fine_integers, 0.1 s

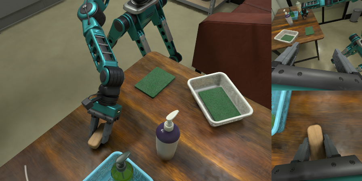R 455 -746 23, 14 -56 -82, -97 -24 0, 39. L 430 83 304, -17 -88 -45, -92 30 -25, 94. Camera 852 -973 725, -46 49 -74, 75 66 -3
45512,-74590,2317,21180,-16549,6706,3935,43016,8284,30407,11469,-18773,10041,9400

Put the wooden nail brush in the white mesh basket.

45511,-74591,3266,21176,-16544,6706,69,43015,8285,30408,11469,-18773,10041,9400
